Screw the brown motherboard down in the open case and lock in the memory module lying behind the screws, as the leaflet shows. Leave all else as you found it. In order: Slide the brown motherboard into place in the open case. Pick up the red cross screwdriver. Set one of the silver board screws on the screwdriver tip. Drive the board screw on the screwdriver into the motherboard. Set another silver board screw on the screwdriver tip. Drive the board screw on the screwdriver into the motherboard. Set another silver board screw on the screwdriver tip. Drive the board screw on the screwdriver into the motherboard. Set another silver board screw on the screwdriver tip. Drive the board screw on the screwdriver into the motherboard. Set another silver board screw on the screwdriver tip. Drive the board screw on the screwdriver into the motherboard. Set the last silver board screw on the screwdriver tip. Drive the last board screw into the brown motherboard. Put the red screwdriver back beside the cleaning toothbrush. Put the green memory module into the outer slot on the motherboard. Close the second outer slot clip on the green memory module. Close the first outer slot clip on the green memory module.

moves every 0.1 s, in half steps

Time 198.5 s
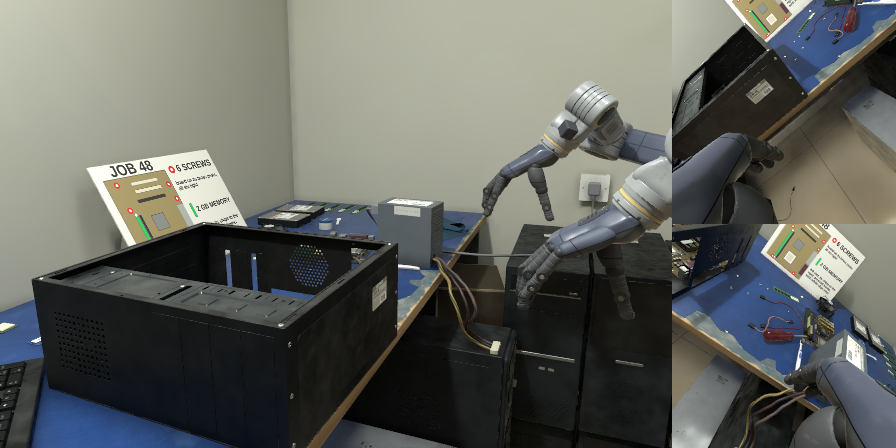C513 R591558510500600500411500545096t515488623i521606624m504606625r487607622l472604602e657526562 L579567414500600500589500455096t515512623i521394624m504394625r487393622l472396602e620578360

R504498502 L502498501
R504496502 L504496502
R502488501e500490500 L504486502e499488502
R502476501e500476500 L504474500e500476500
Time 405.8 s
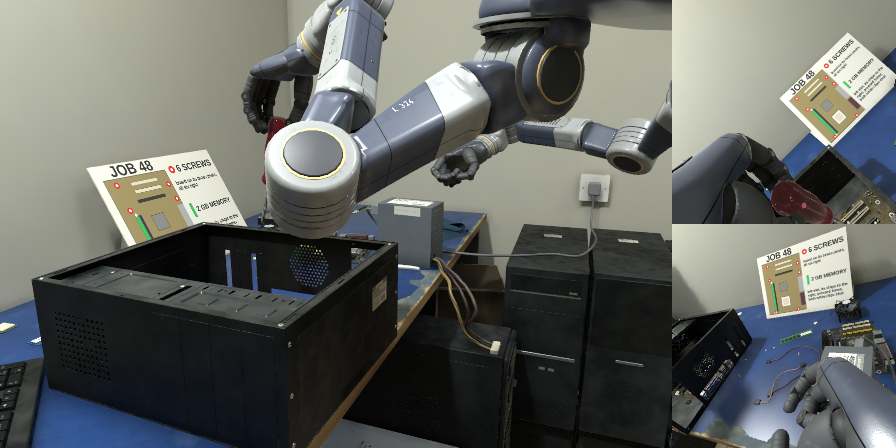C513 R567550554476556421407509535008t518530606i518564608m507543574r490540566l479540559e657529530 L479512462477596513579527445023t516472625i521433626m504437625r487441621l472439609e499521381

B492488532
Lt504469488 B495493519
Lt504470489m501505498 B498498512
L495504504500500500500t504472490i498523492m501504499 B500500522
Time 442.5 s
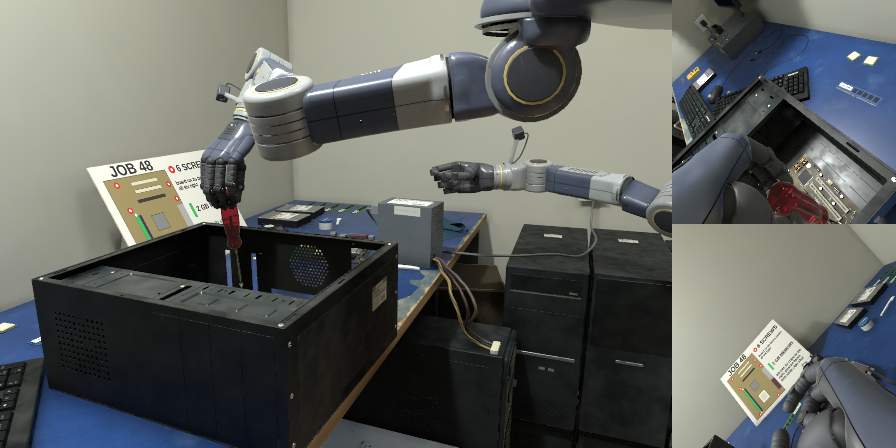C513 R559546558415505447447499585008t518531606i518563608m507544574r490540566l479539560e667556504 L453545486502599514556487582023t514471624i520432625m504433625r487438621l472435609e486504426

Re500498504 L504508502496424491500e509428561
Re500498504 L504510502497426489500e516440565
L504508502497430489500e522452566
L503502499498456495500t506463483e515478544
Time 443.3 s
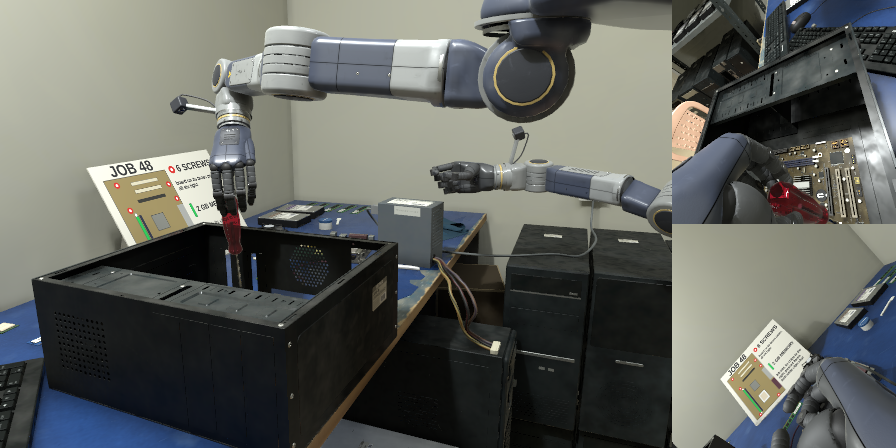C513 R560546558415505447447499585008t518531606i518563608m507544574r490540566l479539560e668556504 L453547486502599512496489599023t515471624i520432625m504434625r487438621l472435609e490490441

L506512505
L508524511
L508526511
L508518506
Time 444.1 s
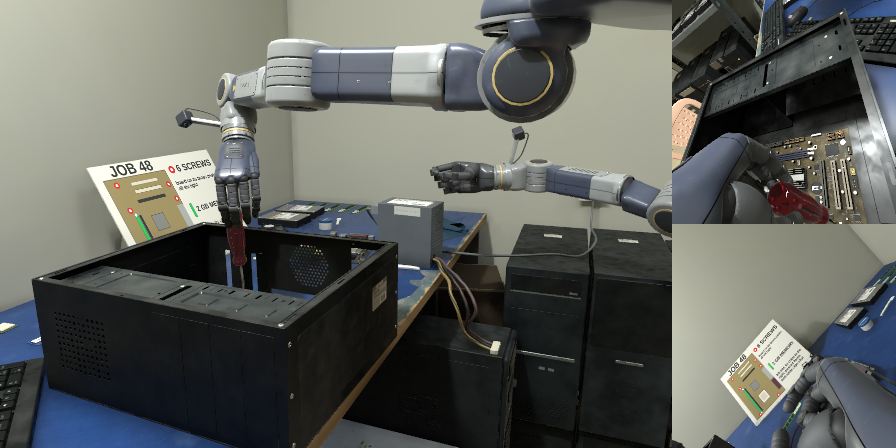C513 R560546558415505447447499585008t518531606i518563608m507544574r490540566l479539560e668556504 L454554488502599511496489599023t515471624i520432625m504434625r487438621l472435609e490493443

hold
hold
L503506499
L504514500
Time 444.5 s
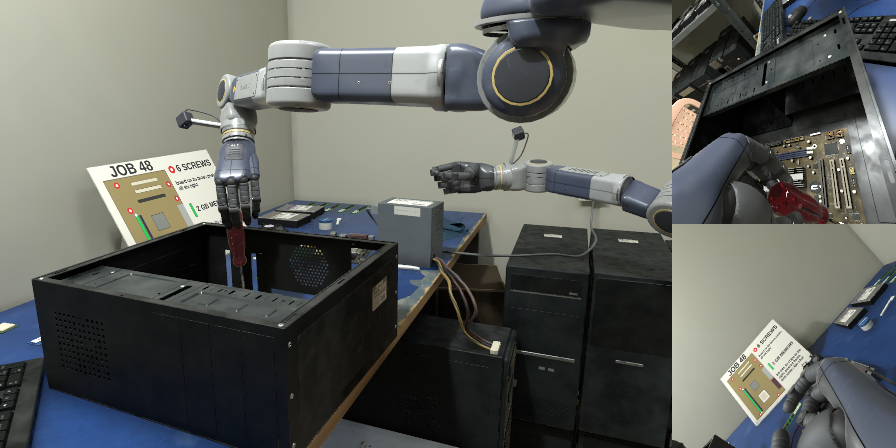C513 R560546558415505447447499585008t518531606i518563608m507544574r490540566l479539560e668556504 L454555489502599512496489599023t515471624i520432625m504434625r487438621l472435609e490494444

L504512500
L503506499
L503502499
L504502497
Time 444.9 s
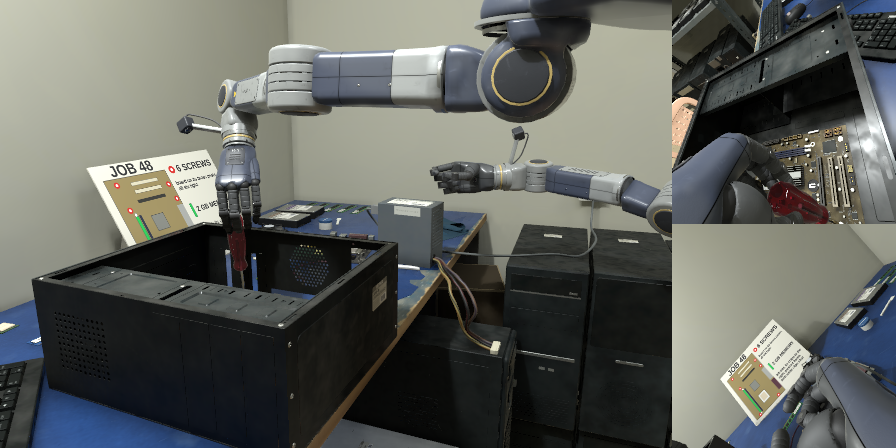C513 R559546558415505447447499585008t518531606i518563608m507544574r490540566l479539560e668556504 L454557489502599512496489599023t515471624i520432625m504434625r487438621l472435609e491495444

L504502497
L504502497
L503502499
hold
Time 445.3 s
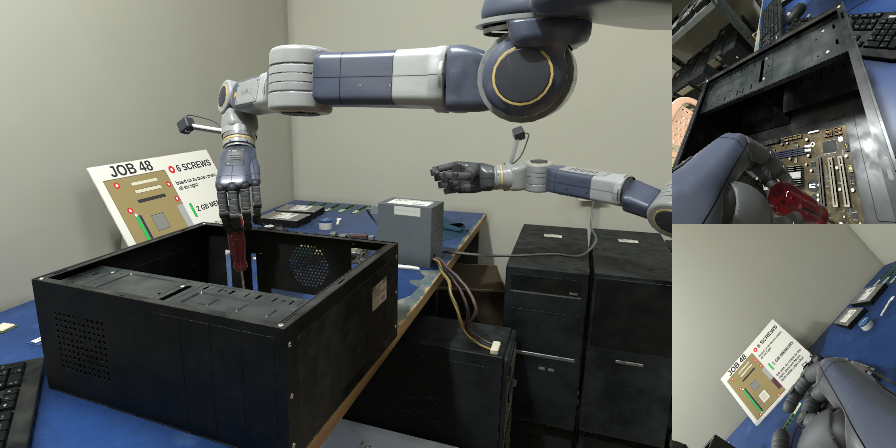C513 R560546558415505447447499585008t518531606i518563608m507544574r490540566l479539560e668556504 L454557489502599512496488599023t515471624i520432625m504434625r487438621l472435609e491495444

hold
hold
L503502499502538505500e491486477
L504500497504576509500
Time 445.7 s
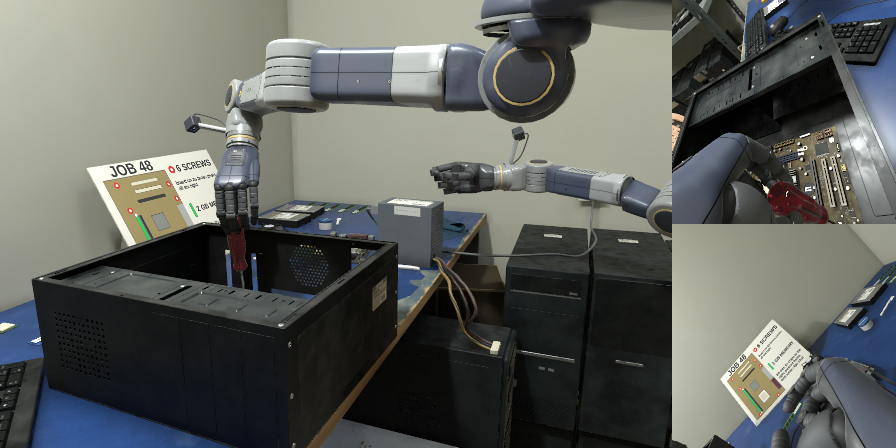C513 R560546558415505447447499585008t518531606i518563608m507544574r490540566l479539560e668556504 L454557489501599512516488598023t515471624i520432625m504434625r487438621l472435609e490494442

L505500496505588512500
L502502496505588512500e486472432
L502500496505588512500
L504500497505588512500
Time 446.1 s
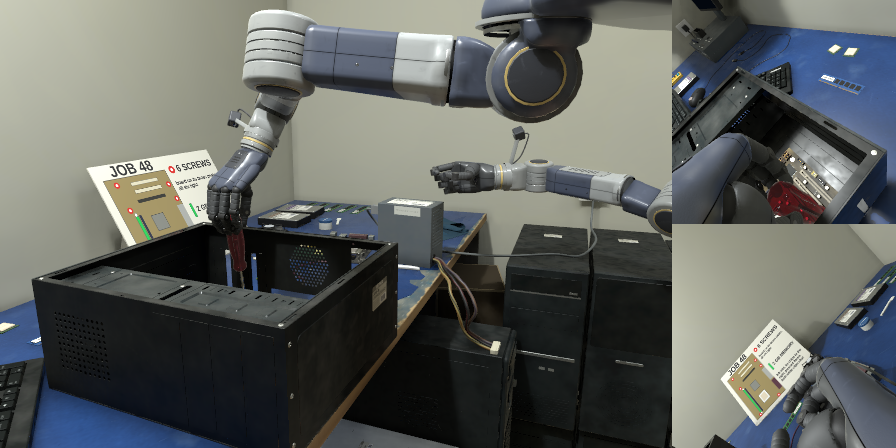C513 R560546558415505447447499585008t518531606i518563608m507544574r490540566l479539560e668556504 L454557489502599515575488565023t515471624i520432625m504434625r487438621l472435609e486488426

L502500496505588512500e497484424
L502500496505588512500
L502500496505588512500e506494420
L501500498505588512500
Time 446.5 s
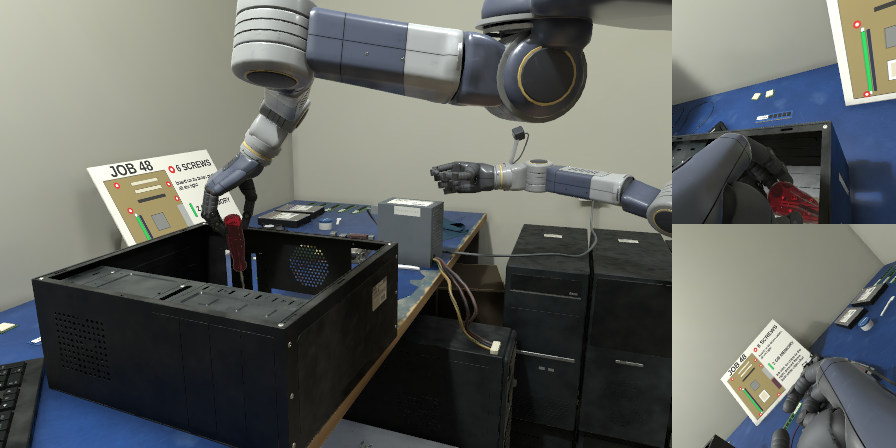C513 R560546558415505447447499585008t518531606i518563608m507544574r490540566l479539560e668556504 L454557489505599516600495503023t515471624i520432625m504434625r487438621l472435609e487485407

L499500497505588512500e513510423
L501500498506586510500
L501502498504574509500e513500453
L499500497504562509500e510494472
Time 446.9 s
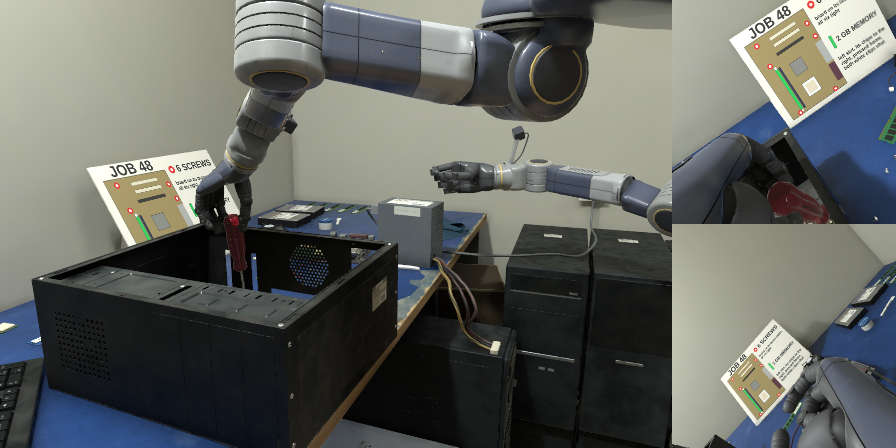C513 R559546558415505447447499585008t518531606i518563608m507544574r490540566l479539560e668556504 L454557489507599515583503445023t515471624i520432625m504434625r487438621l472435609e490486392

L499500497505558507500
L498500499505558507500
L498500499503556506500
L498500499503556508500e503594495
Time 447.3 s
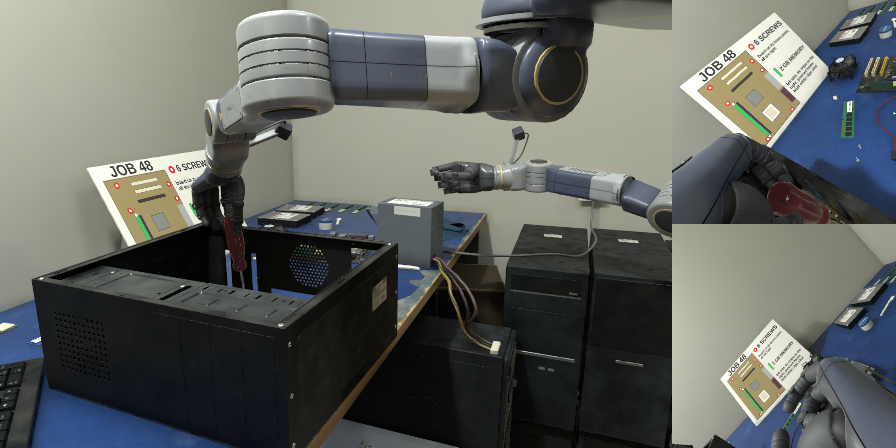C513 R560546558415505447447499585008t518531606i518563608m507544574r490540566l479539560e668556504 L454557489509598515552508415023t515471624i520432625m504434625r487438621l472435609e491493387

L500500500504564509500e505616507
L501500498504570509500e503600529
L503500499503578511500
L504500502505584512500
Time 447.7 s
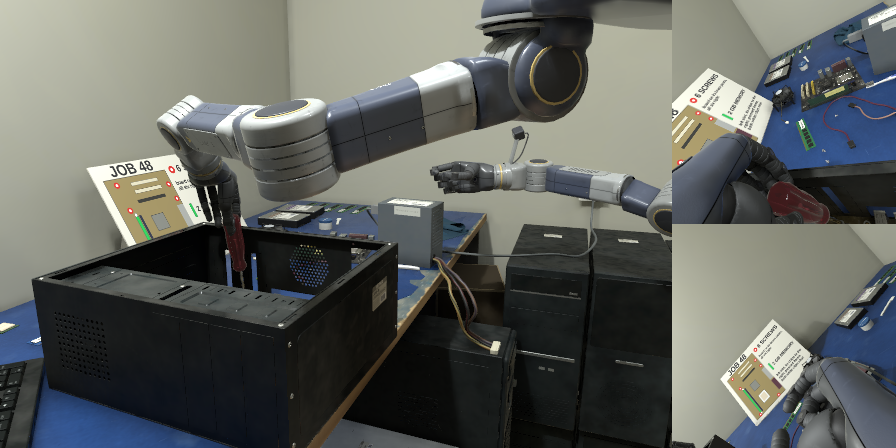C513 R559546558415505447447499585008t518531606i518563608m507544574r490540566l479539560e668556504 L454557489510599514499514401023t515471624i520432625m504434625r487438621l472435609e491513392

L504500502505588512500e478500586
L502500501504590513500
L502500501503568511500
L504498502502532505500
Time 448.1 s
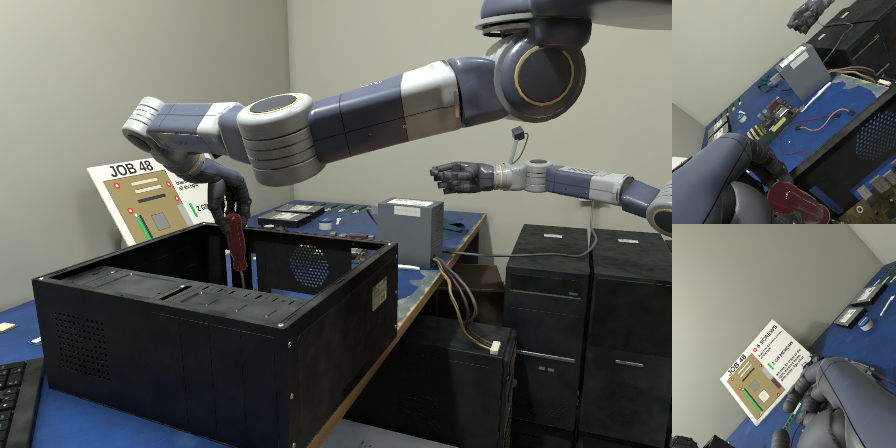C513 R559546558415505447447499585008t518531606i518563608m507544574r490540566l479539560e668556504 L454557489510599513446516417023t515471624i520432625m504434625r487438621l472435609e487512410

hold
L502500496
hold
L500498496
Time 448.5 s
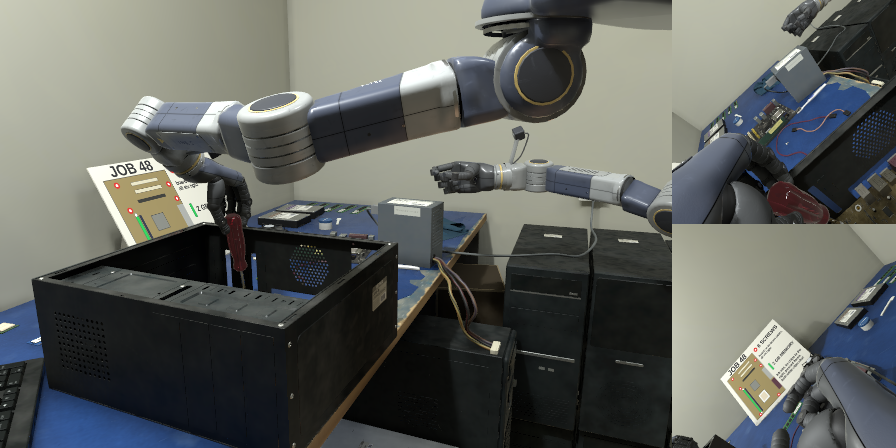C513 R560546558415505447447499585008t518531606i518563608m507544574r490540566l479539560e668556504 L454557489510599512445515418023t515471624i520432625m504434625r487438621l472435609e487512412

L499496493t504463483i500526489
L499494493
L500492496
L502490496
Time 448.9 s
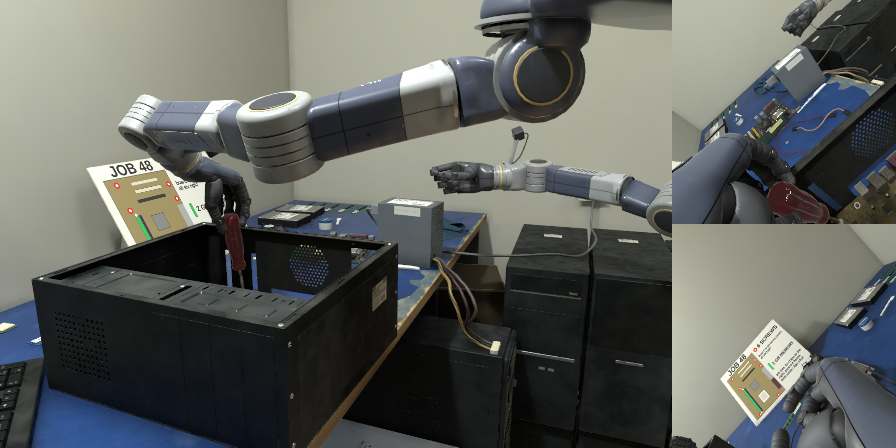C513 R559546558415505447447499585008t518531606i518563608m507544574r490540566l479539560e668556504 L453556488510599512445515418023t513471624i524433625m504433625r487438621l472435609e487512411

L504488497
L505484498496478498500e500492473
L506482501495438493500e511506427
L506484501495412488500t507463483i496524490m500513495e519508408
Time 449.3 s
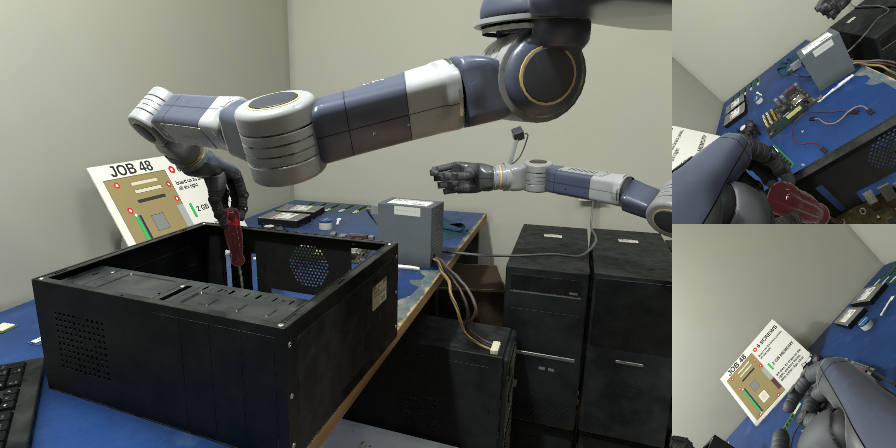C513 R559546558415505447447499585008t518531606i518563608m507544574r490540566l479539560e668556504 L453554488509599512473514405023t513471624i524433625m504433625r487438621l472435609e488511403

L507488499498408487500e520492414
L505492498497412489500e516468430
L505496498496422491500e510452451
L504498500497432492500
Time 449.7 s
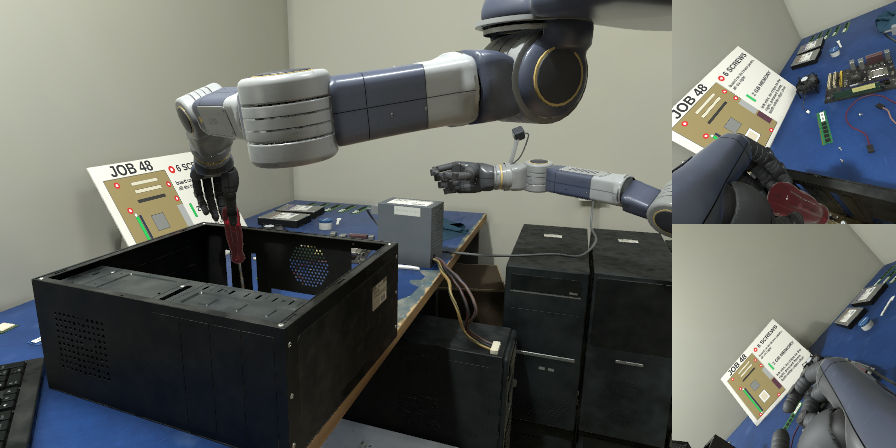C513 R560546558415505447447499585008t518531606i518563608m507544574r490540566l479539560e668556504 L454553488509599514536510407023t515471624i520432625m503434625r487438621l472435609e492505387

L503498499497436492500
L503498499497436492500e497430501
L505498498497438492500e494416520
L507496499497440492500
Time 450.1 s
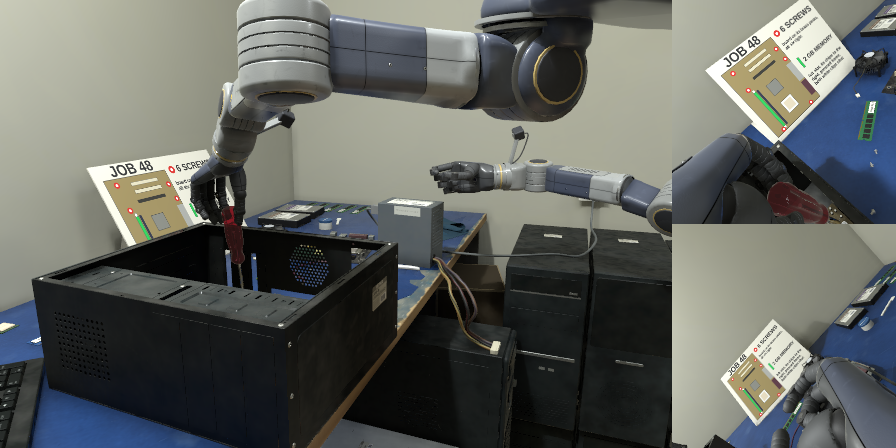C513 R559546558415505447447499585008t518531606i518563608m507544574r490540566l479539560e668556504 L454553488507599515575505434023t516471624i519432625m503434625r487438621l472435609e491490387

L504496500497438492500
L504496502496428491500e487470552
L502498501497416489500
L502496501497408489500e482486586
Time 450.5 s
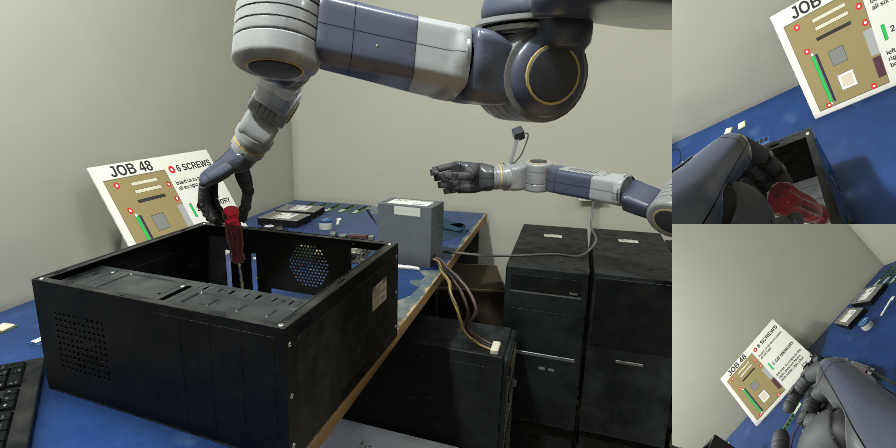C513 R559546558415505447447499585008t518531606i518563608m507544574r490540566l479539560e668556504 L454553488505598517599497485023t516471624i519432625m503434625r487438621l472435609e489483397

L503498499494398486500
L504496500492392485500e489498607
L506498501492392485500
L506498501492392485500e502520609
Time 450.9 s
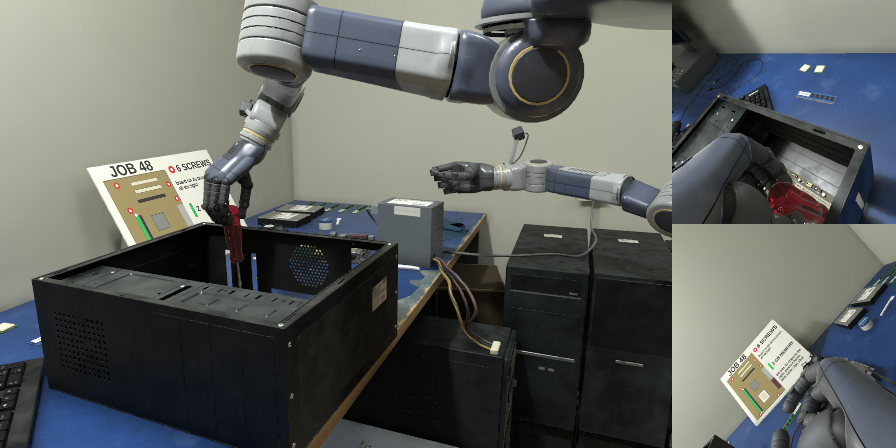C513 R559546558415505447447499585008t518531606i518563608m507544574r490540566l479539560e668556504 L453552488502599516584490553023t516471624i519432625m503434625r487438621l472435609e486482418

L506500501492390485500
L504498500494392486500t503463483i501526489m501512495
L507500499494398486500e521534590
L505502498496414487500
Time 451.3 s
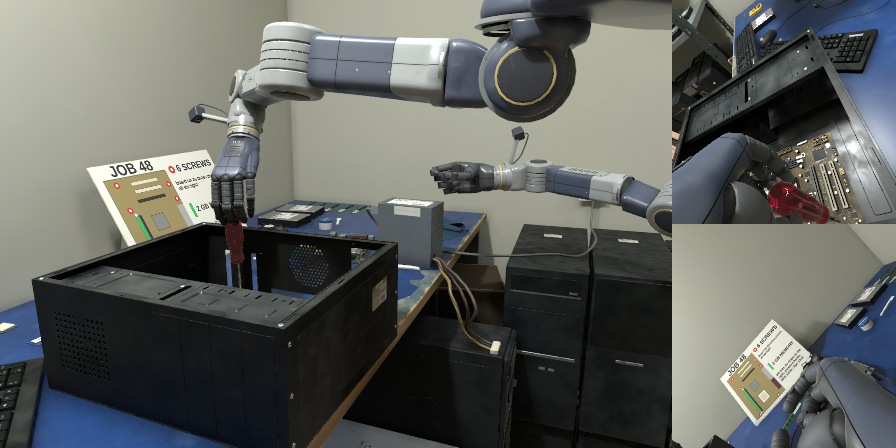C513 R559546558415505447447499585008t518531606i518563608m507544574r490540566l479539560e668556504 L454553489501599512509488599022t513471624i524433624m503434625r487438621l472435609e489489439

L504506500497452492500t505463483i497525490
L505512498
L505510498
L504506497t508463483
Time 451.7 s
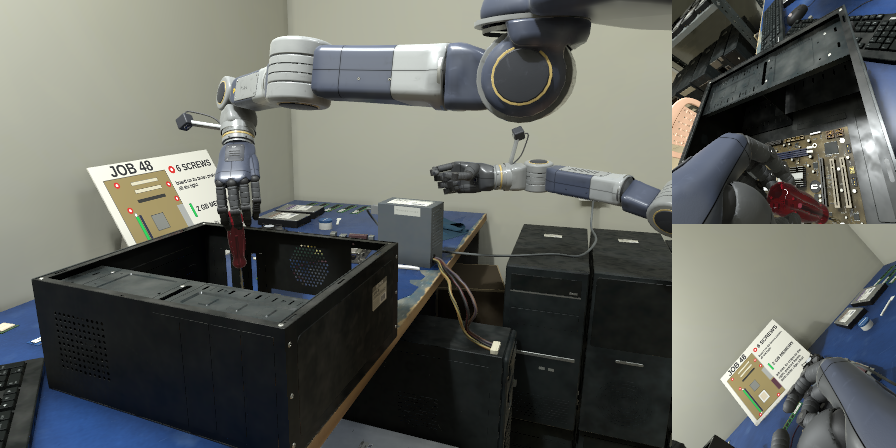C513 R560546558415505447447499585008t518531606i518563608m507544574r490540566l479539560e668556504 L454555489502599511496489599023t513471624i522433624m503434625r487438621l472435609e491493444

L503502499
hold
hold
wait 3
L502498496
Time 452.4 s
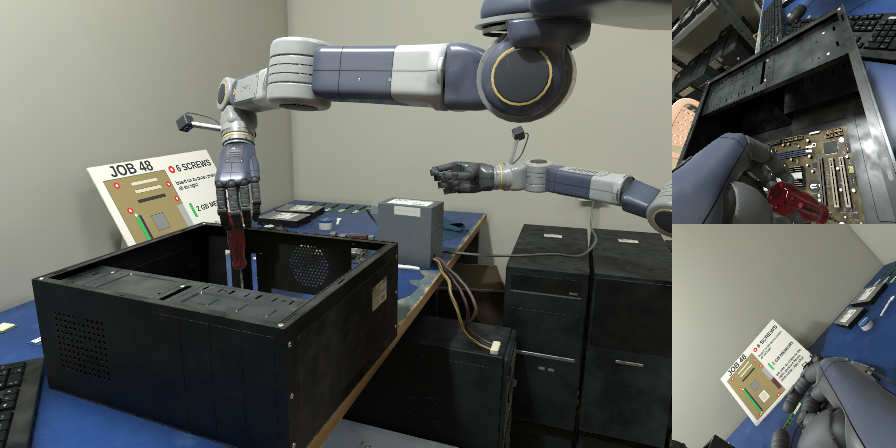C513 R560546558415505447447499585008t518531606i518563608m507544574r490540566l479539560e668556504 L454556489502599511496489599023t514471624i522432625m503434625r487438621l472435609e491493445

hold
hold
L506498501
L509498505
L507498504
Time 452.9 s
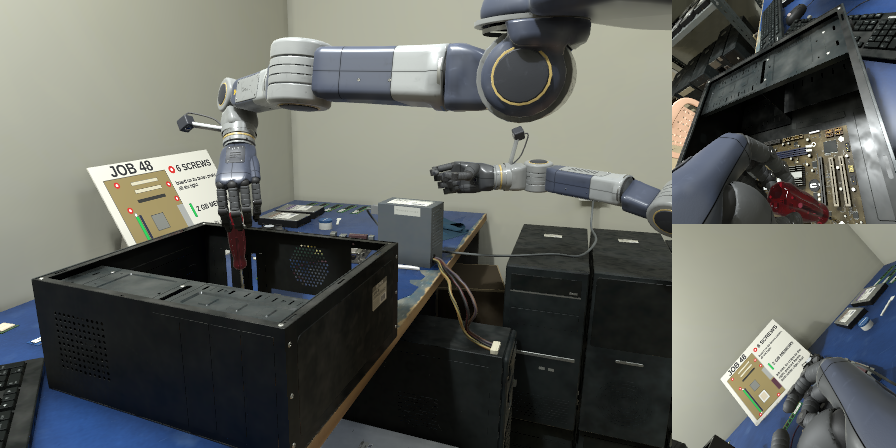C513 R559546558415505447447499585008t518531606i518563608m507544574r490540566l479539560e668556504 L454556490502599511496489599023t514471624i522432625m503434625r487438621l472435609e491493445

hold
hold
L504498497
L504500497
L505502498
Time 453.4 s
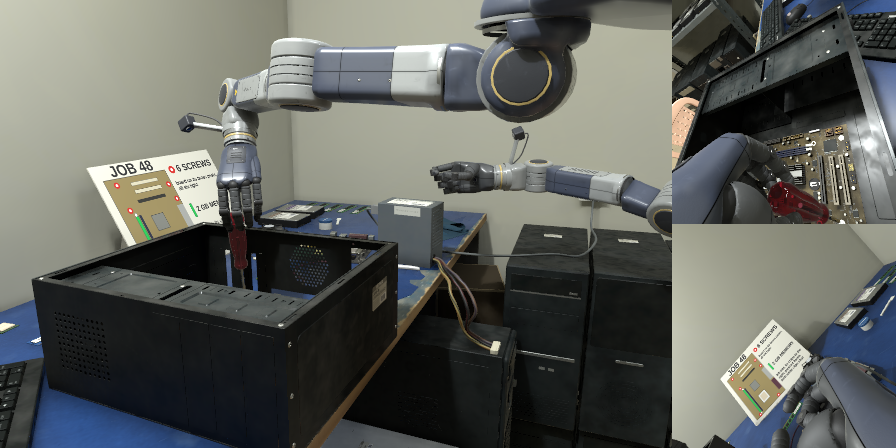C513 R559546558415505447447499585008t518531606i518563608m507544574r490540566l479539560e668556504 L455556490502599511496489599023t514471624i522432625m503434625r487438621l472435609e491493445

Lt508462483i498526490m502512495
L503502499
hold
L503502499
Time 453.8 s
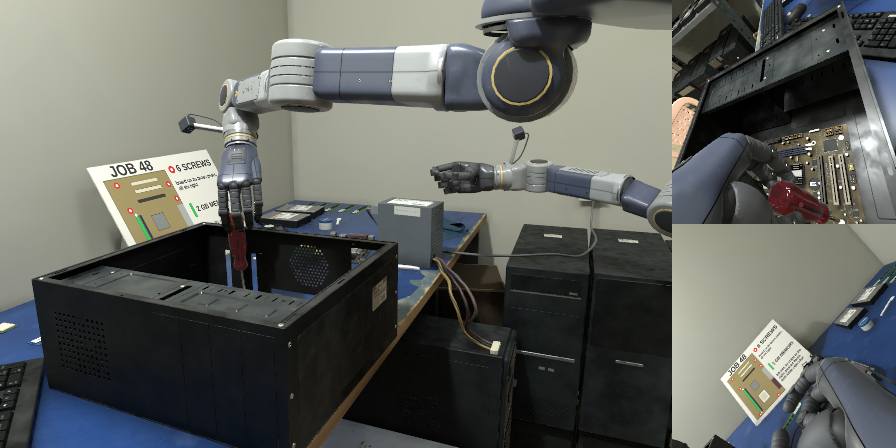C513 R560546558415505447447499585008t518531606i518563608m507544574r490540566l479539560e668556504 L455556490502599511496489599023t516471624i525433625m504434625r487438621l472435609e491494445

hold
hold
hold
L504498497
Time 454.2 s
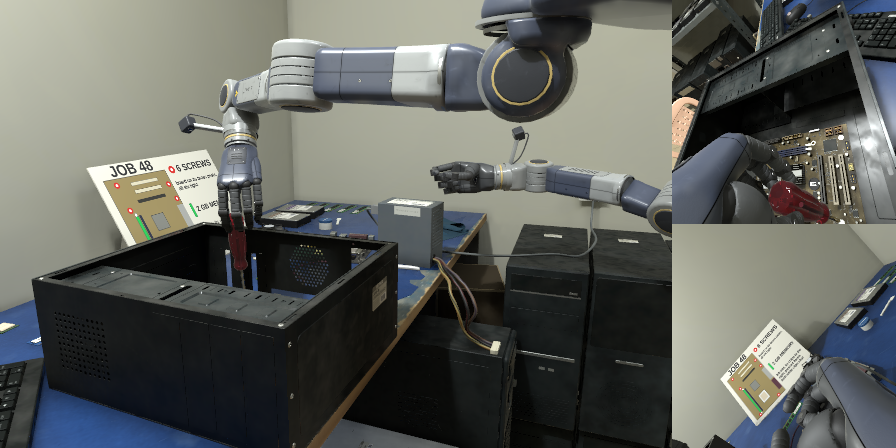C513 R560546558415505447447499585008t518531606i518563608m507544574r490540566l479539560e668556504 L455556490502599511496489599023t516471624i525433625m504434625r487438621l472435609e491494445

L504494497
L503494499
hold
L505496498
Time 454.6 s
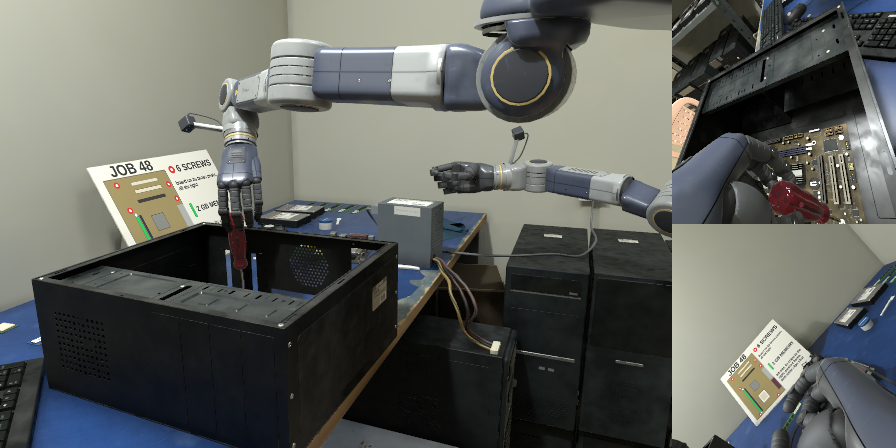C513 R559546558415505447447499585008t518531606i518563608m507544574r490540566l479539560e668556504 L455556490502599511496489599023t516471624i525433625m504434625r487438621l472435609e491493445

Li495527489
hold
hold
L503498499i502526490m501510496
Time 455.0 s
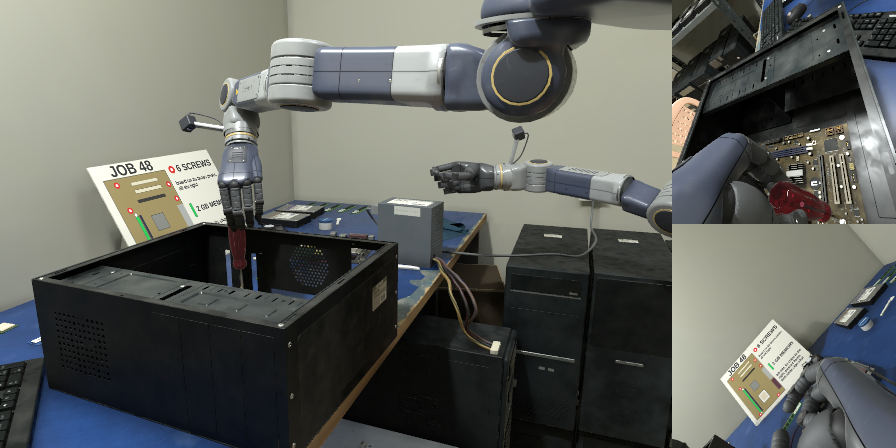C513 R560546558415505447447499585008t518531606i518563608m507544574r490540566l479539560e668556504 L455556490502599511496489599022t521471624i516432624m503436624r487438621l472435609e491493445

L503500499t500462482
L503502499
Lt498463483
L504500497
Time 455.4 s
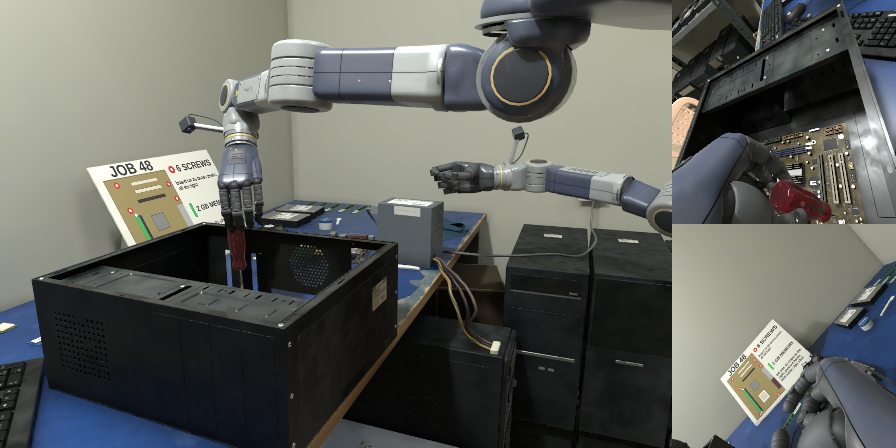C513 R559546558415505447447499585008t518531606i518563608m507544574r490540566l479539560e668556504 L455556490502599511496489599022t520471624i521431625m503436624r487438621l472435609e491494445

L504502497
hold
Lt500463483i499527489
hold
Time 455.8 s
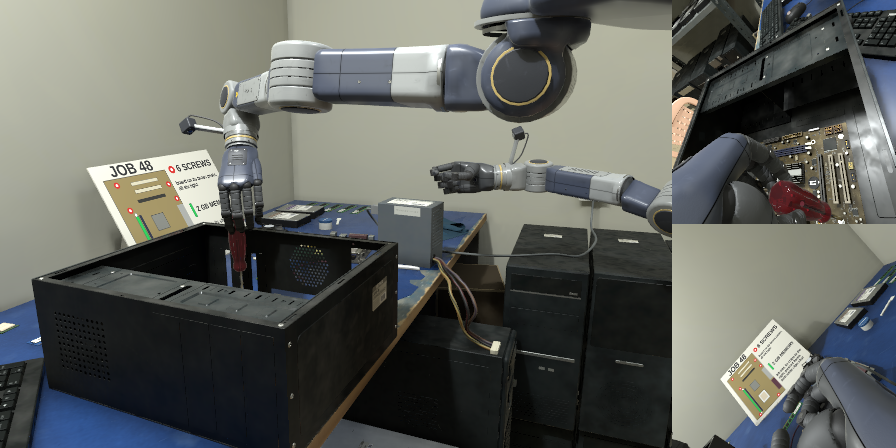C513 R559546558415505447447499585008t518531606i518563608m507544574r490540566l479539560e668556504 L455557490502599511496489599022t518471624i520431625m503435625r487438621l472435609e491494445

hold
L504492497
L504490497t499463483m502511496
L508492497
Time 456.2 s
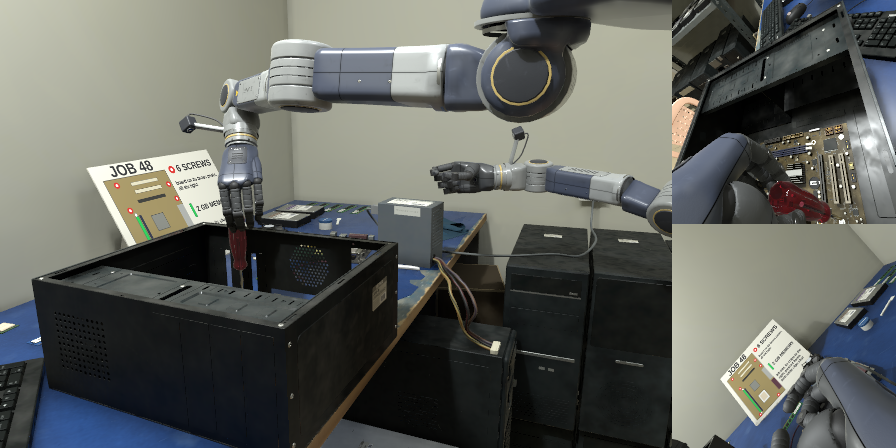C513 R559546558415505447447499585008t518531606i518563608m507544574r490540566l479539560e668556504 L455556490502599511496489599022t518471624i518431625m503435625r487438621l472435609e491494445

L512494499
hold
hold
hold
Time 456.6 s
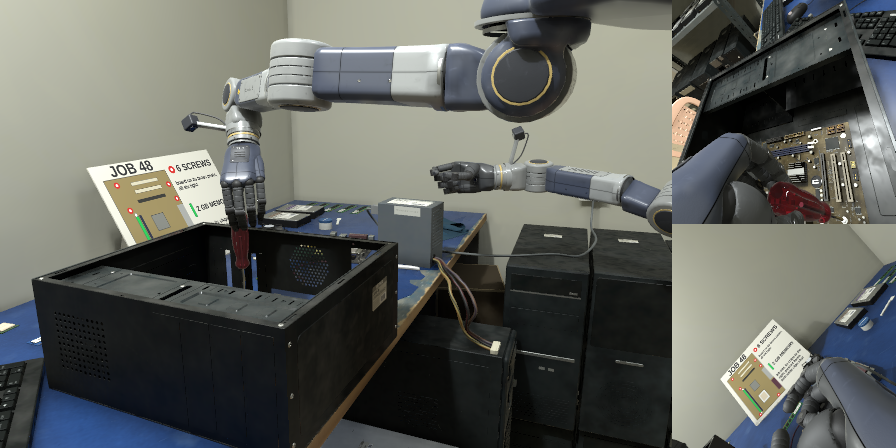C513 R560546558415505447447499585008t518531606i518563608m507544574r490540566l479539560e668556504 L456556490502599511496489599023t516471624i518431625m503434625r487438621l472435609e491493445

L505498496
L506500497
L505502498
L504502497t500463483
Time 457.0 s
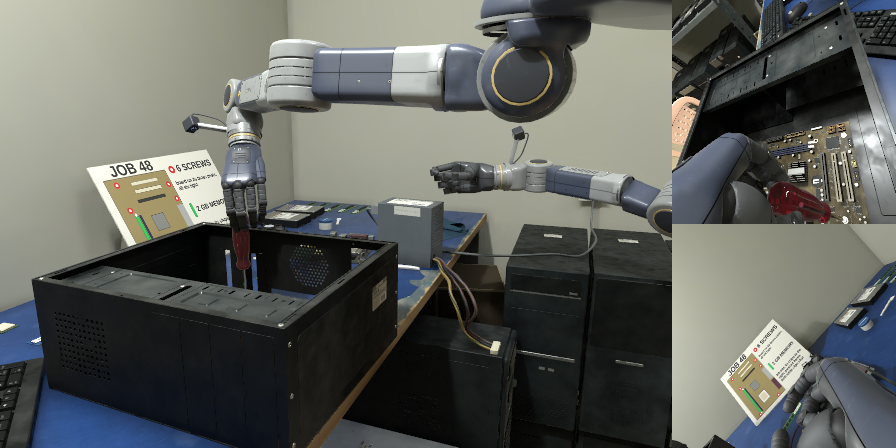C513 R560546558415505447447499585008t518531606i518563608m507544574r490540566l479539560e668556504 L457556490502599511496489599023t516471624i518431625m503434625r487438621l472435609e491494444

L504502497
hold
L503500499
hold
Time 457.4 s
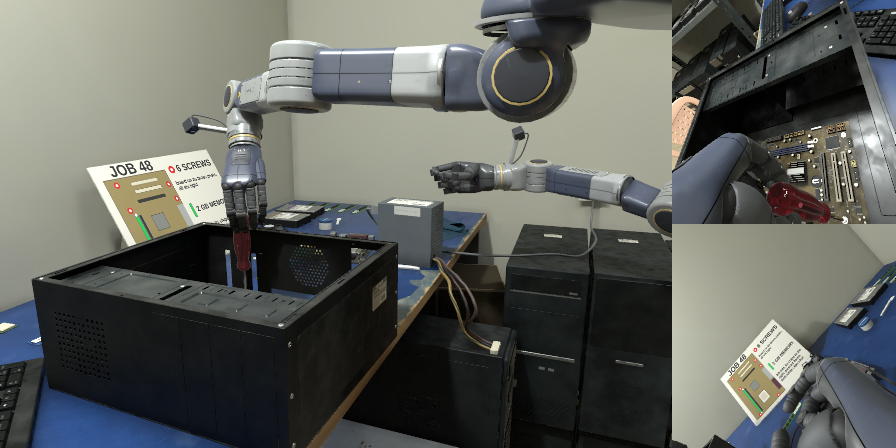C513 R560546558415505447447499585008t518531606i518563608m507544574r490540566l479539560e668556504 L456557490502599511496489599023t513471624i518432624m503433625r487438621l472435609e491494444

hold
hold
L491500495504538497500e495486484
L481502493506576497500e486474461
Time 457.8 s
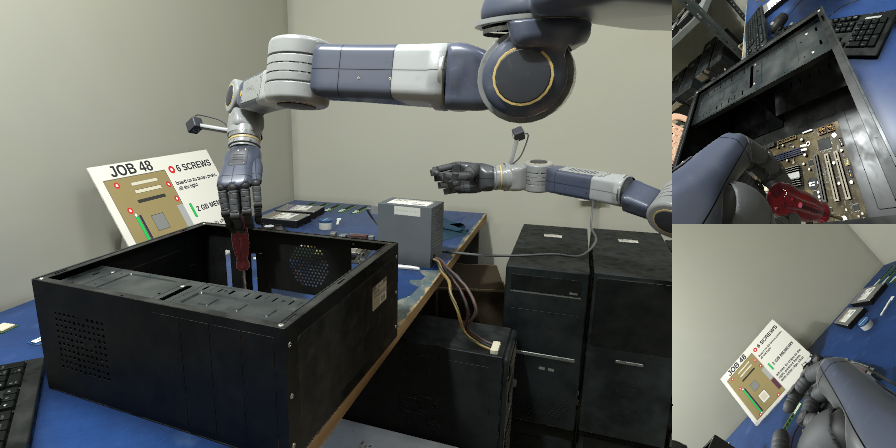C513 R560546558415505447447499585008t518531606i518563608m507544574r490540566l479539560e668556504 L455557490506599512516487598023t512471624i518432624m503433625r487438621l472435609e490492443

L489502492505588503500
L500500496504588509500
L504500497505588512500
L505500498505588512500e491476430
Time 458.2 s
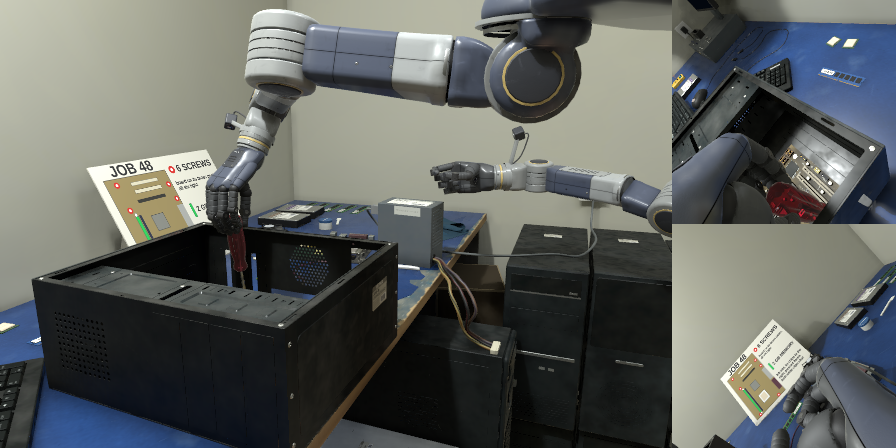C513 R560546558415505447447499585008t518531606i518563608m507544574r490540566l479539560e668556504 L454557489508599511575487565023t512471624i518432624m503433625r487438621l472435609e487487428

L505500498505588512500t505464483i502526490m501514494
L504500497505588512500e499486425
L504500497505586512500
L504500497506586510500e507496418
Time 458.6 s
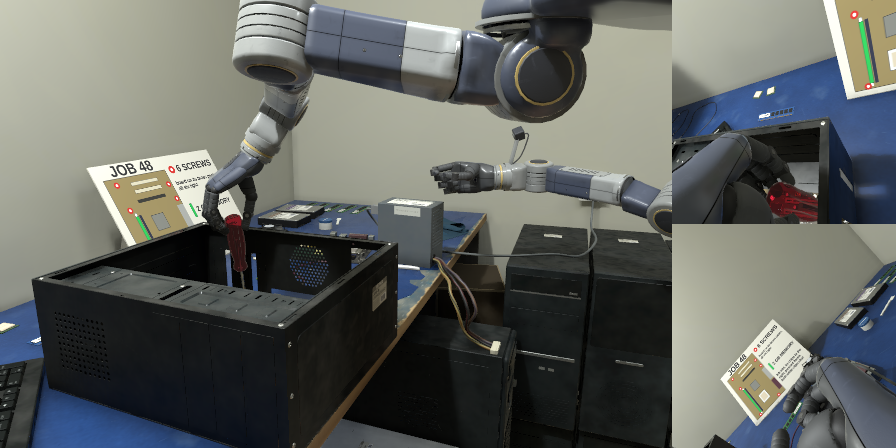C513 R560546558415505447447499585008t518531606i518563608m507544574r490540566l479539560e668556504 L455557489506599510600494503023t510471624i523433624m504434625r487438621l472435609e486483411

L502500496506588510500t508463483
L502500496505586512500e512510430
L502500496506578510500e514506439
L502500496505570507500e511500461
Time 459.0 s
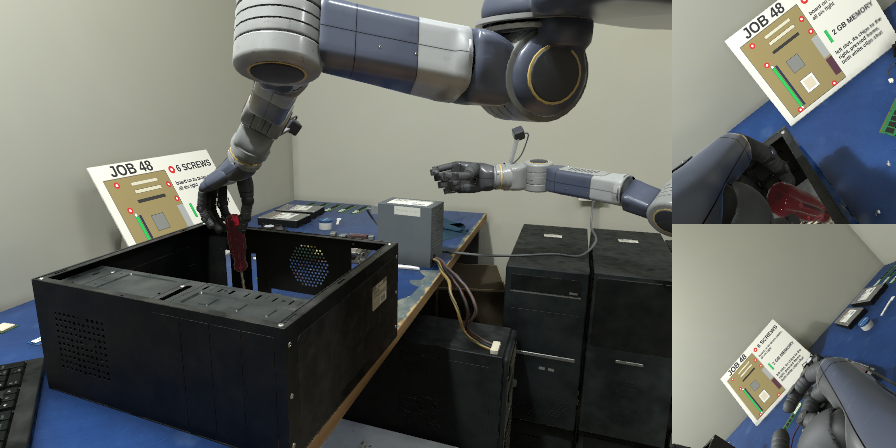C513 R560546558415505447447499585008t518531606i518563608m507544574r490540566l479539560e668556504 L455557489505599510582502443023t511471624i523433624m504434625r487438621l472435609e489484395

L500500496505564507500t509462483m501513495
L499500497504560509500
L499500497503558508500
L499500497503558508500e503584481
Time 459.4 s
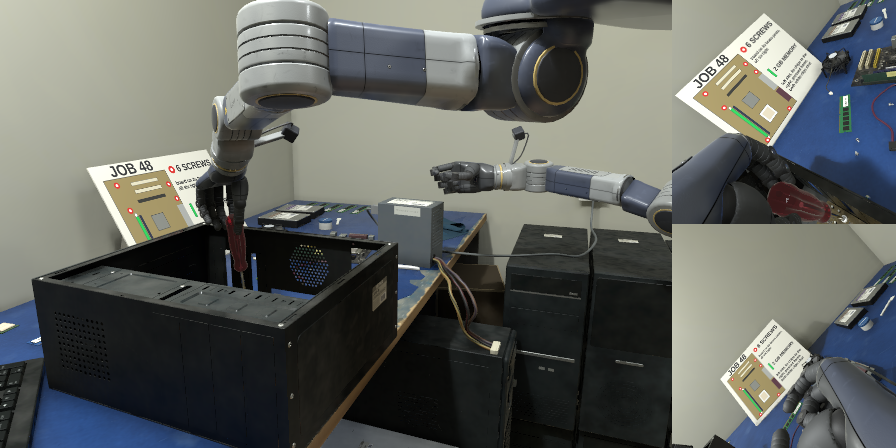C513 R560546558415505447447499585008t518531606i518563608m507544574r490540566l479539560e668556504 L455557488503599511548508413023t513471624i523433624m504434625r487438621l472435609e491491388

Re497500501 L499500497504562509500e505614496
L501500498504568509500e505612516
L502502496504576509500t509462482
L502500496503584511500
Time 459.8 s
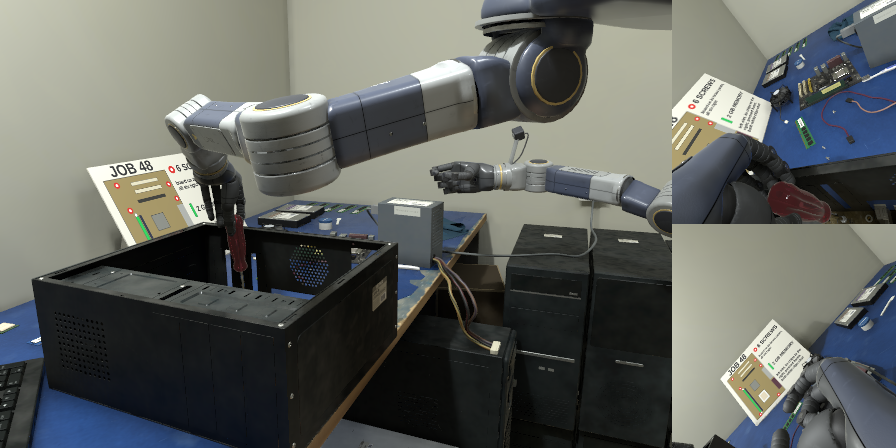C513 R559546558415505447447499585008t518531606i518563608m507544574r490540566l479539560e667556504 L454557488504599513495513401023t514472624i523433624m504434625r487438621l472435609e492512390

L501500498504588513500
L502500501504588513500e477488587
L502498501504562509500
L503498499501526503500
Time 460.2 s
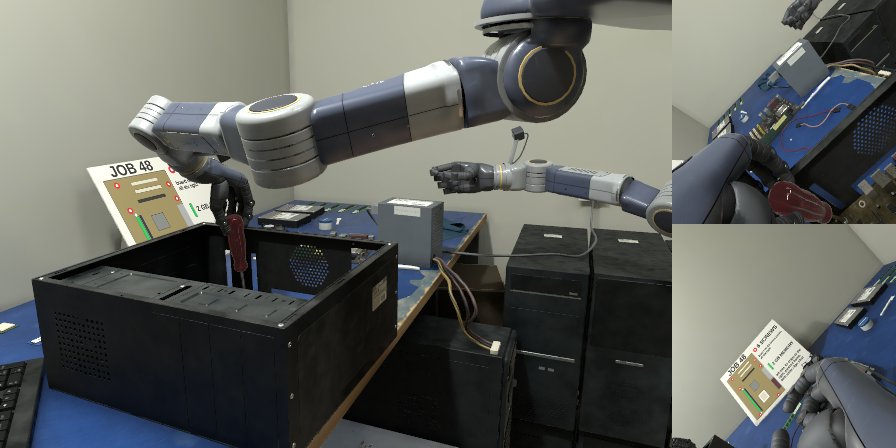C513 R559546558415505447447499585008t518531606i518563608m507544574r490540566l479539560e667556504 L454557488504599515445515418023t516471624i523433624m504435625r487438621l472435609e488512405

L504498497
L504498497499500502500
hold
hold
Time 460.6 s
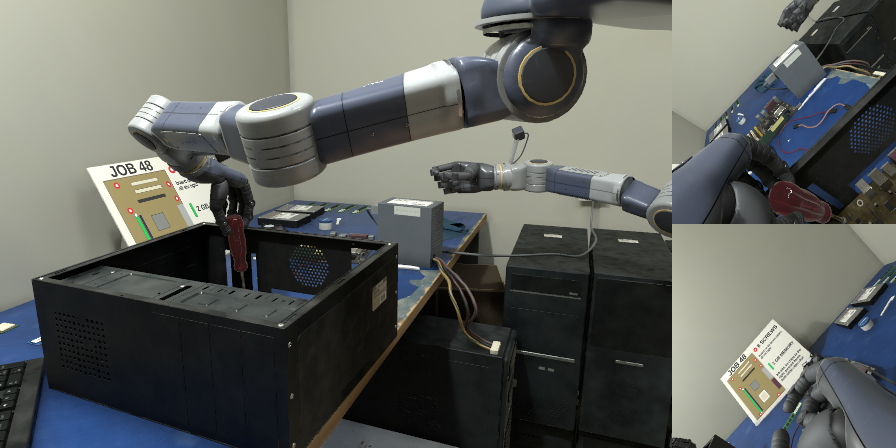C513 R559546558415505447447499585008t518531606i518563608m507544574r490540566l479539560e668556504 L454557488504599515445514418023t516471624i523433624m504435625r487438621l472435609e488512406

L502492501
L501484498498492499500
L502478496496454495500
L503476495494414490500e518496414
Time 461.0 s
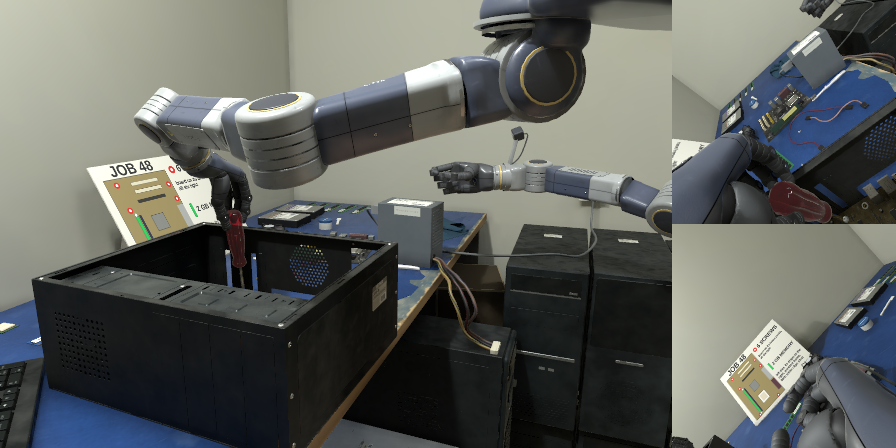C513 R559547558415505447447499585008t518531606i518563608m507544574r490540566l479539560e668556504 L454555488503599512466513407023t516471624i523433625m504435625r487438621l472435609e488512402

L505482494497408489500e520478414
L505490498498414490500e515462436
L505496503497420489500e507446461
L505498503497430489500
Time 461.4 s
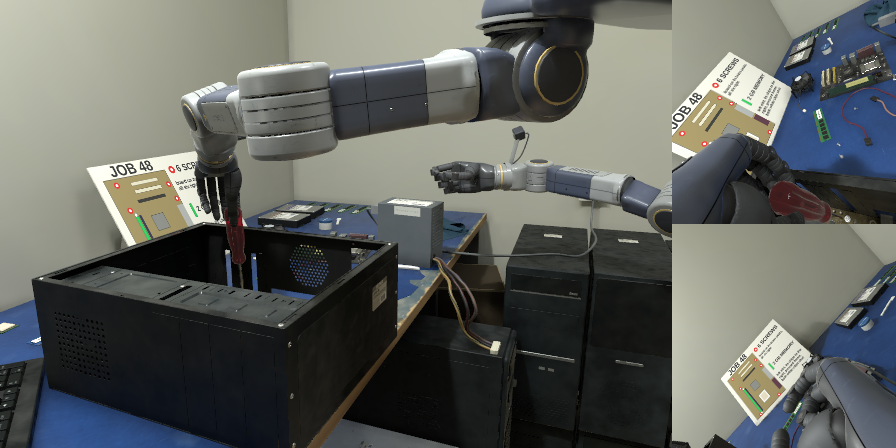C513 R560546558415505447447499585008t518531606i518563608m507544574r490540566l479539560e667556504 L454553488503599511530510405023t516471624i523433625m504435625r487438621l472435609e491504387

L504498502497436492500
L503498499497436492500i497526490m500511496
L504496500497434492500e492452523
L504496500497432492500
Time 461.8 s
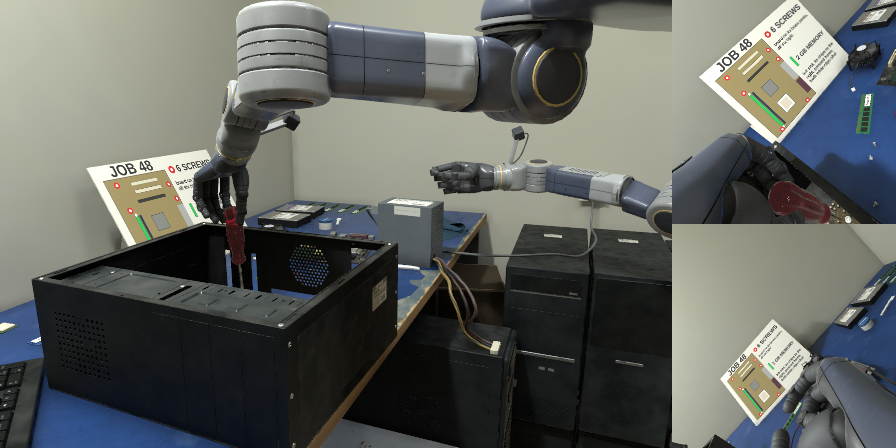C513 R559546558415505447447499585008t518531606i518563608m507544574r490540566l479539560e668556504 L454553488504599510572504431023t517471624i521432625m503435625r487438621l472435609e491491388

L504496502496432491500
L501496503497422489500
L501498503495410488500
L502498501493400487500
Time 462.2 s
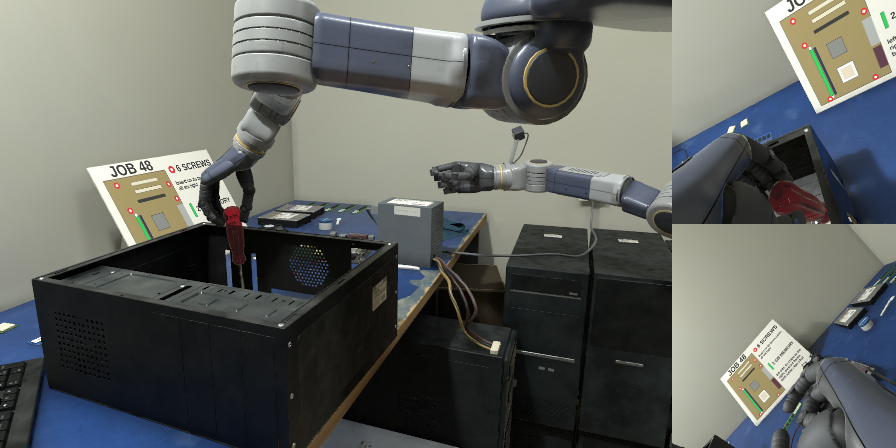C513 R559546558415505447447499585008t518531606i518563608m507544574r490540566l479539560e668556504 L454553489506599510599495486022t518471624i520432625m503436625r487438621l472435609e488487399

L502496501493394487500t503462483e486494605
L504496502494392486500
L502498501494392486500e500508608
L503500499492392485500t502462483
